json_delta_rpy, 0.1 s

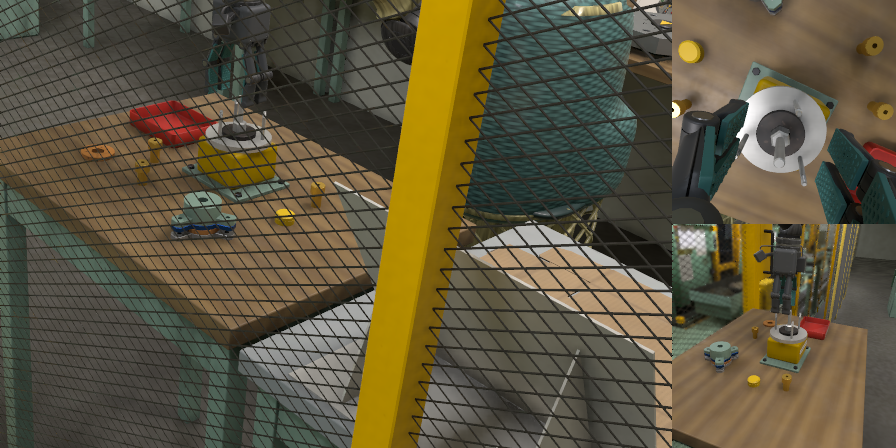R 699 -146 171, 1 0 -100, 5 -100 0, 68. Camera 1785 896 726, -71 -53 -46, -64 76 12

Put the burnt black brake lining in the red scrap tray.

{"arm": {"position": {"x": -0.4, "y": -0.4, "z": -2.7}}}
